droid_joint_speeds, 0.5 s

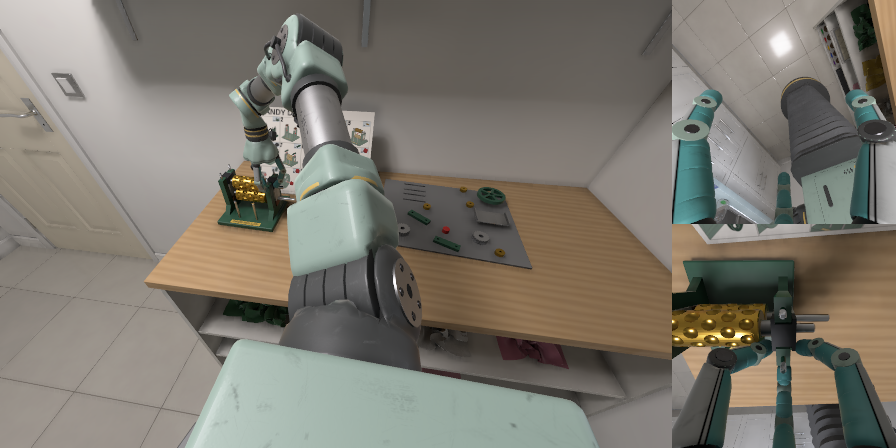R joints -33 121 -20 66 -55 69 -24, 358 -702 138, 0 -1 -100, -86 52 0, 27, tips 0 -22 147, 20 12 147, -17 10 146. L joints 129 10 -94 75 -99 129 -68, 452 11 433, 0 0 -100, 0 -100 0, 142, tips 0 82 147, 71 -41 147, -71 -41 147. Torso joints 398. Base. Head -80 42. Camera 41 -85 580, 13 -73 -67, -98 -18 0

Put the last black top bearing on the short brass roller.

[-0.01, 0.00, 0.01, -0.01, 0.00, 0.00, 0.00, 0.74, 0.000, -0.013, 0.000, 0.006, 0.002, 0.000, -0.009, 0.005, 0.001, 0.00, 0.00, 0.00, -0.01, 0.00, 0.00, 0.00, 0.00, 0.000, 0.000, 0.000, 0.000, 0.000, 0.000, 0.000, 0.000, 0.000, 0.000, 0.000, 0.000, 0.000, 0.00, 0.00]
